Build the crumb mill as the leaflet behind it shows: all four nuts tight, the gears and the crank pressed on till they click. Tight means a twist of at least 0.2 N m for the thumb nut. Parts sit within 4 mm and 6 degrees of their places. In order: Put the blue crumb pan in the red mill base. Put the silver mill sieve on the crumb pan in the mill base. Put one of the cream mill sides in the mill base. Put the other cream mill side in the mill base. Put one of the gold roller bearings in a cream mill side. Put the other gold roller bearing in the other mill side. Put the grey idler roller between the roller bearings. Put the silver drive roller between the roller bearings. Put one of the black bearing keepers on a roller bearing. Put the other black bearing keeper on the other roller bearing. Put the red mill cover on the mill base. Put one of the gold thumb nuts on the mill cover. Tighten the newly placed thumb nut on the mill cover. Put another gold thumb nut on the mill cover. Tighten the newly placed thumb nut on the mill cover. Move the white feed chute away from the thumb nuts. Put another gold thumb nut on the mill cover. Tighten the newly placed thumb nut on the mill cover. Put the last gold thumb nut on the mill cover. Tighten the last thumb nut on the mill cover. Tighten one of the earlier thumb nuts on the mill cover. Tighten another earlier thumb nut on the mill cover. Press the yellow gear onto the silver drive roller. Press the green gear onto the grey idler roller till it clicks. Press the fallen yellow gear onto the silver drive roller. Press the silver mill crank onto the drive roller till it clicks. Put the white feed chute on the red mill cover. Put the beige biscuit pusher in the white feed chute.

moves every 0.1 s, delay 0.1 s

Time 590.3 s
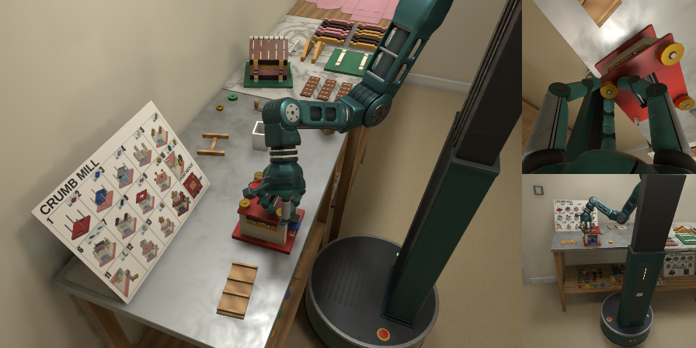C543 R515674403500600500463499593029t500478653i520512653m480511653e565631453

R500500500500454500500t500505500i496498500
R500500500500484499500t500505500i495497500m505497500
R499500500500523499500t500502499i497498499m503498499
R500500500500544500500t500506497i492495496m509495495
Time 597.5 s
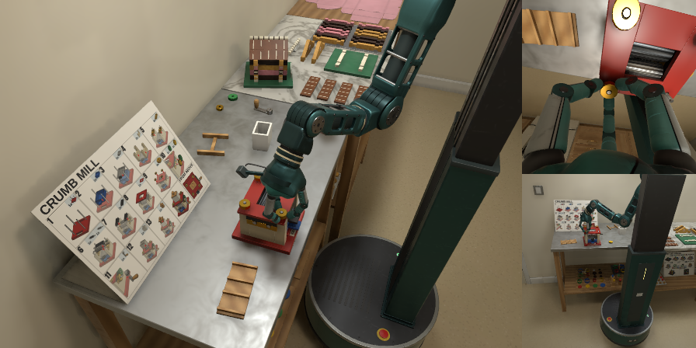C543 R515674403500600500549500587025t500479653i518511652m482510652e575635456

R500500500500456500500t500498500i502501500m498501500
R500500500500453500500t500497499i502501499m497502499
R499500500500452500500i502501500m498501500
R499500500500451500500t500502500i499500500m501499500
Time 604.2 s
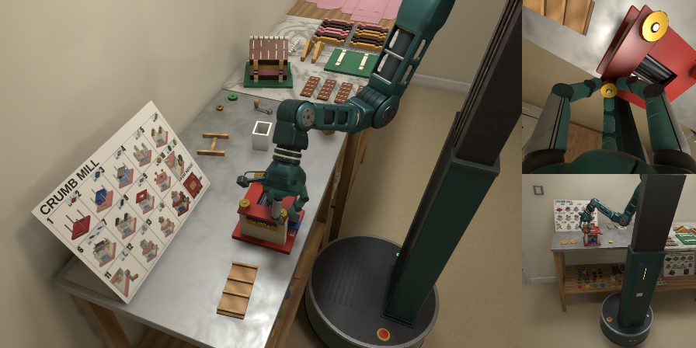C543 R515674403500600500514500599026t500479653i519511652m482510652e570633455

R500500500500451500500t500503500i498499500m501499501
R500500500500452500500t500505500i496498500
R500499500500458499500m504498500
R499499500500492499500t500501500i501500500m505497500
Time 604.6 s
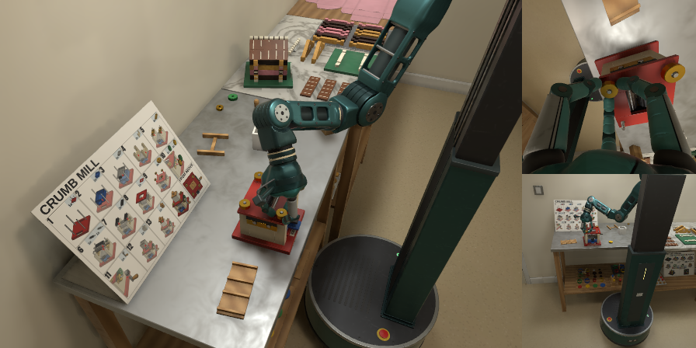C543 R515674403499600500445500583025t500480653i518511653m482510653e560628451

R499500500500529500500t500503499i497498499m503498499
R500500501500546500500t500507497i492496497m508495496
R501500500500549500500t500510496i489494495m511494494
R500500500500549501500t500511495i489494494m511493493
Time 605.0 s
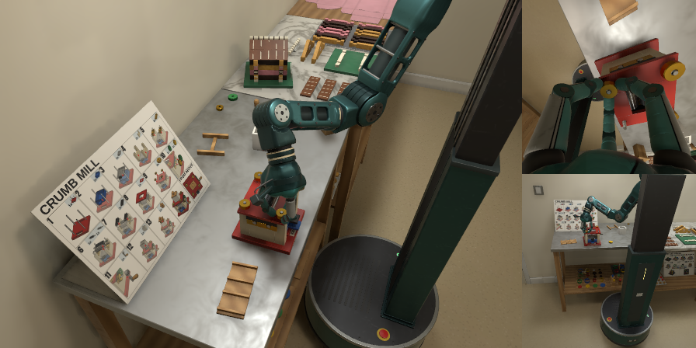C543 R515674403501600500481500598022t500480653i517510652m484509652e567632454

R500500500500549501500t500511495i488493494m512493494
R500499500500549501500t500511495i488493494m512493494
R500499500500544501500t500508496i491495495m509494495
R500499500499526501500t500503499i497498499m503498499
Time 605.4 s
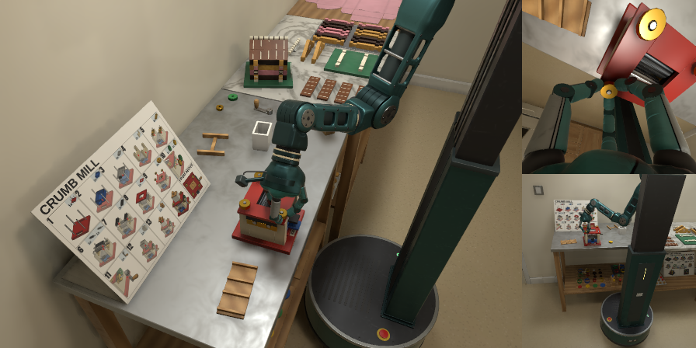C543 R515674403500600500558499582021t500481652i516509652m484509652e575635456

R500499500499504501500t500499500i501500500m499500500
R500499500500481500500t500498500i501501500m499501500
R500500501501463500500t500498500i501501500m499501500
R500500500501455500500t500498500i502501500m498501500
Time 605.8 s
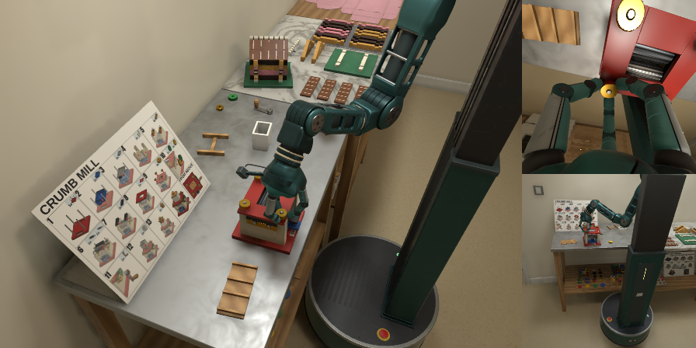C543 R515674403500600500547500588025t500479653i518510652m482510653e574635456

R500500500500452499500t500496500i503502500m497502500
R500500500500451499500i502501500
R500500500500452500500t500504500i498499500m503498500
R499500500500452500500i496498500
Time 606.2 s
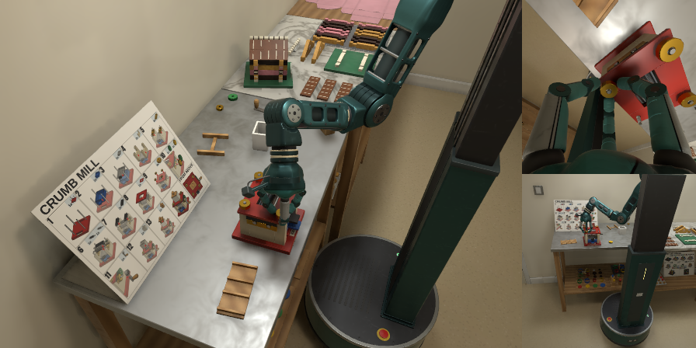C543 R515674403499600501468499595030t500476653i520512652m480512653e565631453

R499499500500458499500t500506500m505497500
R500499500500492499500t500501500i496498500m505497500
R500500500500529500500t500504498i497498498m504497498
R500500501500546500500t500508496i492496496m510494494
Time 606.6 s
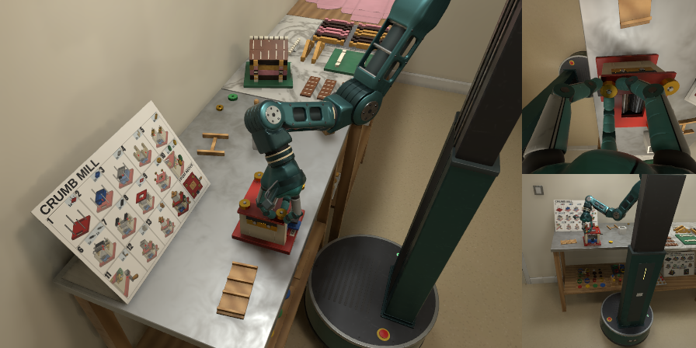C543 R515674403500600501456499590024t500480653i517510653m483510654e563630452

R501500500499549500500t500512495i488493494m514492492
R500500500499549501500t500512495i488493494m514492492
R500499500500548501500m513492493
R500499500500548500500
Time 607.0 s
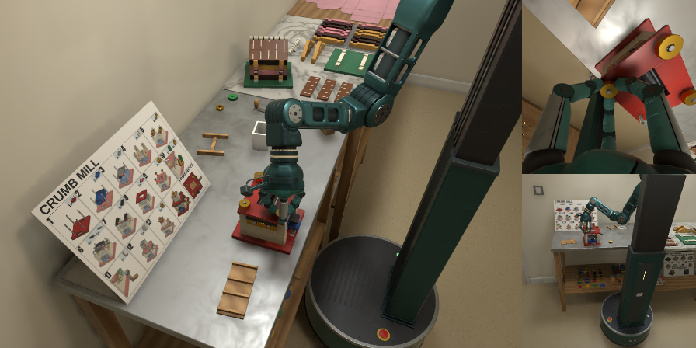C543 R515674403500600500527500596021t500481653i516509652m484509652e572634456

R500499500500545501500t500509496i491495496m510494495
R500499500500527501500t500503499i497498499m503498499
R500499500500504501500t500499500i501500500m499500500
R500499500500480500500t500498500
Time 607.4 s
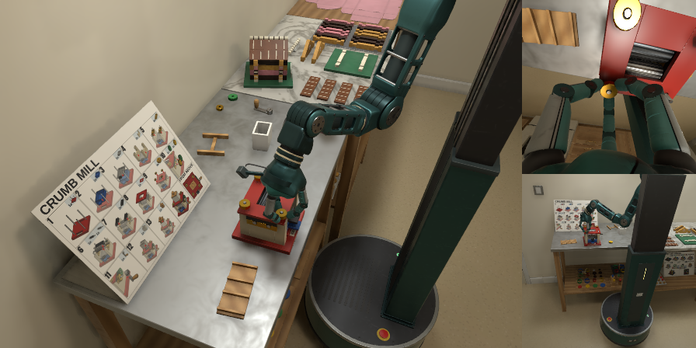C543 R515674403500600500562500579023t500480653i517510652m483510653e576635456

R500500500500463500500t500498500i501501500m499501500
R500500500500455500500t500498500i502501500m498501500
R500500500500453499500t500496499i503502499m497502499
R500500500500452499500t500497500m496502500
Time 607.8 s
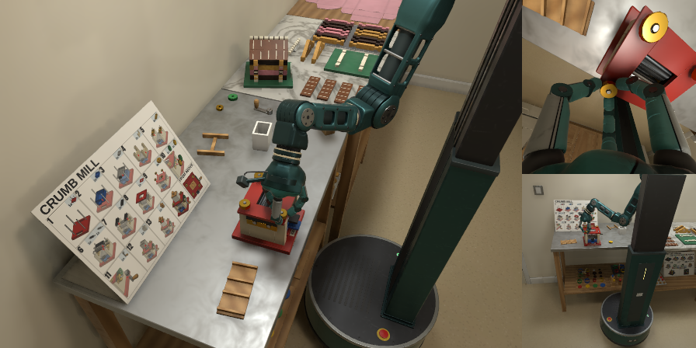C543 R515674403499600500514500599027t500477653i519511652m481511653e570633455

R500500500500451500500t500504500i498499501m503498500
R499500500500451500500t500507500i495497501
R499499500500458499500i493496501
R499499500500492499500t500501500i498499500m505497500
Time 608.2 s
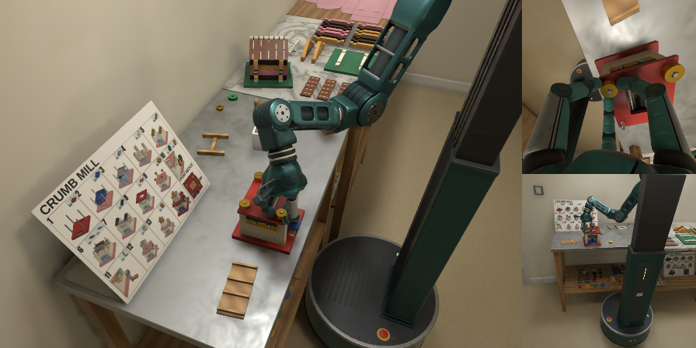C543 R515674403500600500439500579024t500480653i518510653m482510653e560628451

R500500500500529500500t500504498i495497497m506497497
R501500501500546500500t500509496i491495494m512493494
R501500501500549500500t500513494i487492492m515491491
R500500500500549500500
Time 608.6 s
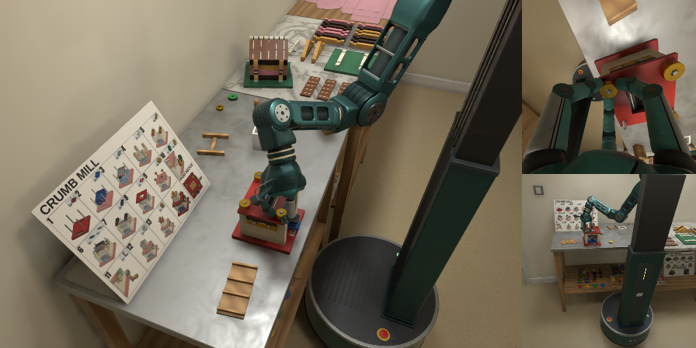C543 R515674403500600500481500598022t500480653i517510652m484509653e567632454

R500499500500549501500m513492493
R501499500500549501500
R501499500499545501500t500509497i491495496m510494495
R500499500499526501500t500503499i497498499m504498499
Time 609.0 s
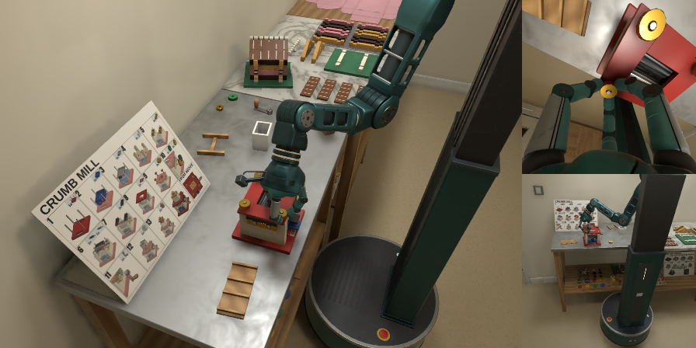C543 R515674403501600500551499586022t500481652i516509652m484509652e575635456

R500499500500504501500t500499500i501500500m499500500
R500499500501481500500
R500500500501464500500t500498499i501501499m499501499
R500500500500455500500t500498499i502501499m498501499
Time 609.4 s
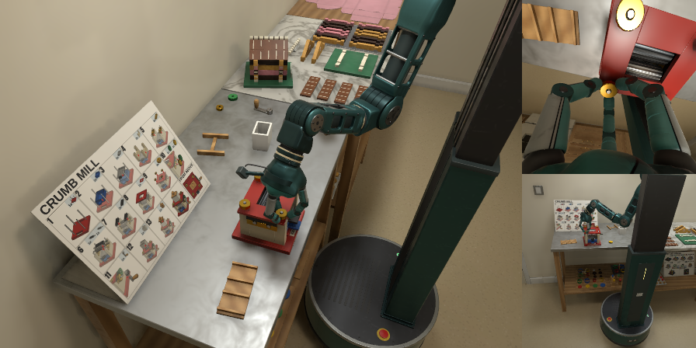C543 R515674403500600500547500588025t500479653i518510652m482510653e574635456

R500500500500452500500t500496500i504502500m496502500
R499500500500451500500
R500500500500451499500t500502500i499499500m502499500
R500500500500452499500t500505500i494496500m504498500
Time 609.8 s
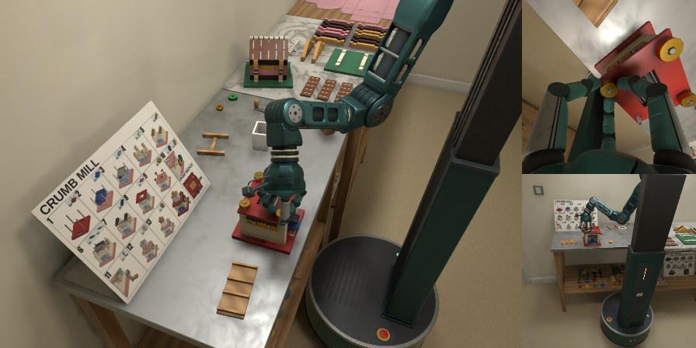C543 R515674403499600500468499595032t500476652i521512652m480512652e565631453

R499500500500458499500i492495500
R499500500500492499500t500505500i499500500m504498500
R500499500500529500500t500501500i502501500m504497500
R501500501500546500500t500504498i495497497m506497497
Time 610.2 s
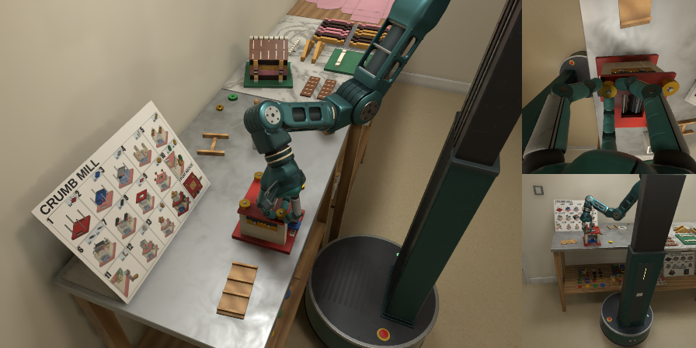C543 R515674403500600500448500585024t500480653i517510653m482510653e563629452

R501500500499549501500t500508496i489494495m510494494
R500500500500549501500t500512495i485491493m513492492
R500499500500549500500
R500499500500549500500t500511495
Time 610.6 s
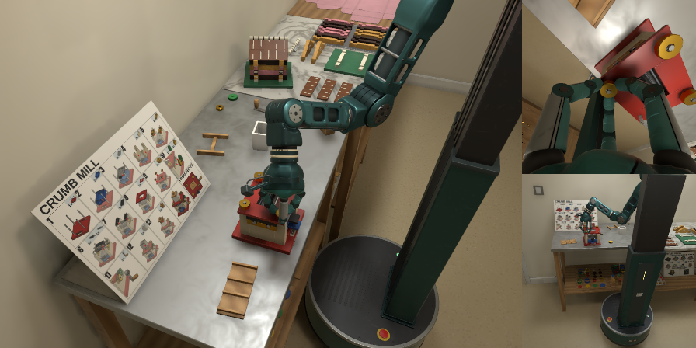C543 R515674403501600501518499598021t500480652i516509652m484509652e572634456

R500499500500545501500
R500499499500528502500t500509496i489493495m510494495
R500499499500510501500t500507497i491495496m508495496
Rt500509496i489493495m509494495
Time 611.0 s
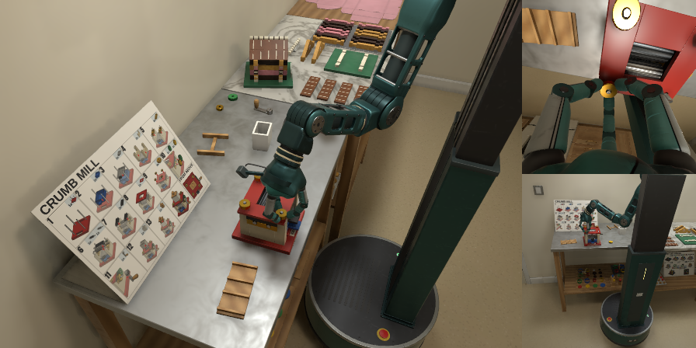C543 R515674403500600500565500576022t500480652i517510652m484509652e576635456

Rt500510496i488492494m511493494
Rt500508496i490494495m509494495
R500499499500498500500t500502499i497498499m503498499
R499499499500494500500t500499500i501500500m499500500
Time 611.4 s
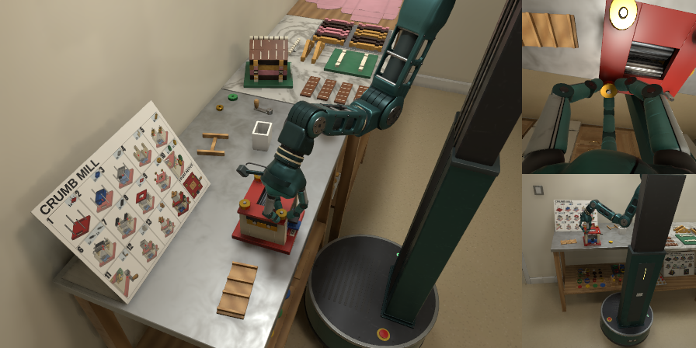C543 R515674403500600500564500577022t500480652i517510652m484509652e576635456

R499499499500482500500t500498500i501501500m499501500
R499500500500469500500t500498500i501501500m499501500
R500501500500461500500t500497500i502501499m498501499
R500501500500458499500t500497500i503502499m497502499
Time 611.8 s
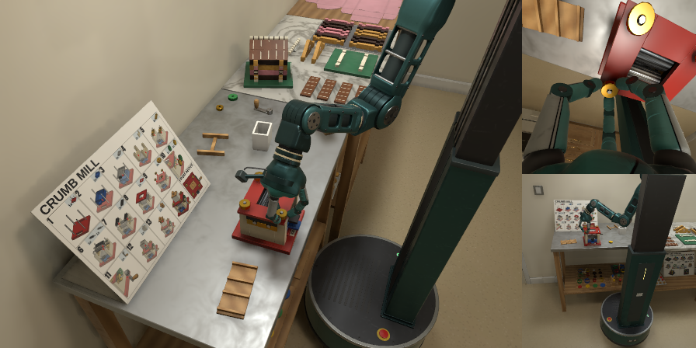C543 R515674403499600501535500594027t500478652i519511653m482511653e572634456

R500500500500457499500
R499500501499460499500i502501500m498501500
R499500500499475500500t500499500m499501501
R500499500500491500500
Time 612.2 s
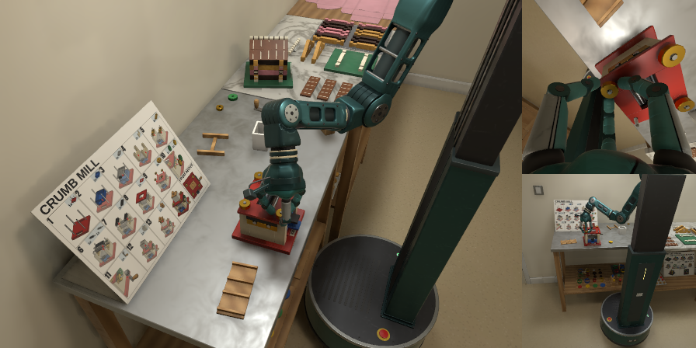C543 R515674403500600500476500597032t500476652i521512652m479512652e565631454

hold
Rt500503500i499499500m502499500
R500500500t500505500i497498500m505497500
hold
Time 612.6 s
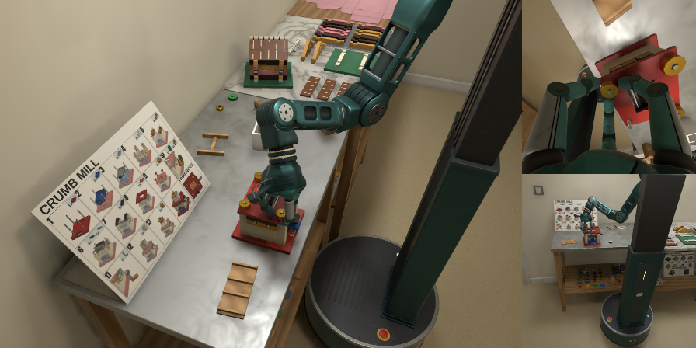C543 R515674403500600500473500596031t500477652i521512652m479512653e565631454

Rt500505500i497498500m505497500
Rt500505500i497498500m501500499
Rt500499500i496498500m500500499
Rt500504498i495497498m507496497
Rt500513494i485491492m519489491
